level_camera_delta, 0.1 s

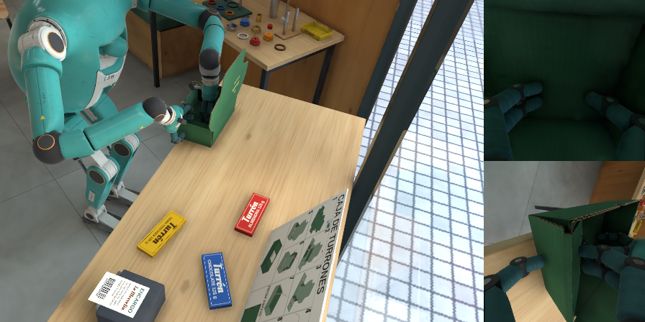R -102 909 1070, 35 73 59, 24 -67 70, 44, tips 0 -34 132, 12 25 134, -12 30 130. L -17 946 1186, 9 99 -4, 32 1 95, 59, tips 0 38 137, 12 -37 138, -12 -38 139. Base. Camera 959, 7 70 71, 100 -10 0

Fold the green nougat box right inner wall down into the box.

R502508502480501507496t500508496i500506499m500494499 L500510502502500499509t500501500i500483504m500500500 B500500500
